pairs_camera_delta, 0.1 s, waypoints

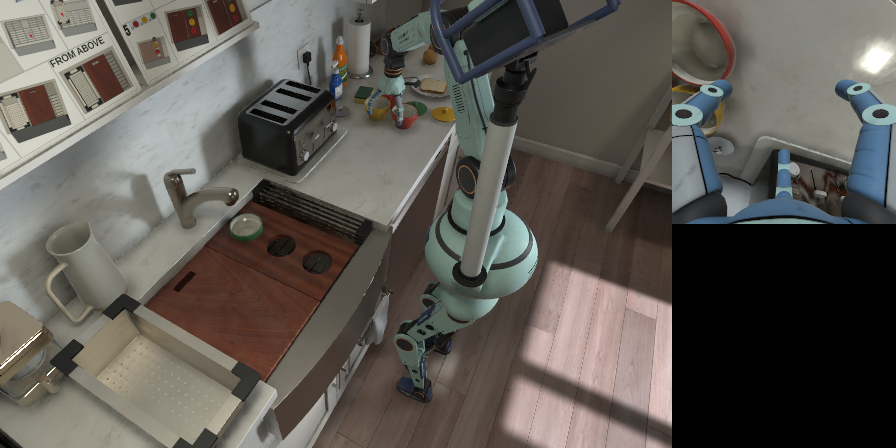R 196 -411 1622, 1 69 73, -57 60 -56, 124, tips 0 -70 146, 61 35 147, -61 35 147. Base. Camera 1299, -1 -69 -73

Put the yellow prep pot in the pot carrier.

position x=+1 y=+0 z=+0 rotation rx=-0.4 ry=-0.5 rz=-0.5 grip=+1 thumb thumb_x=+0 thumb_y=+0 thumb_z=+0 index index_x=+0 index_y=+0 index_z=+0 middle middle_x=+0 middle_y=-1 middle_z=+0 | base forward=+3 left=-32 turn_left=+0.0
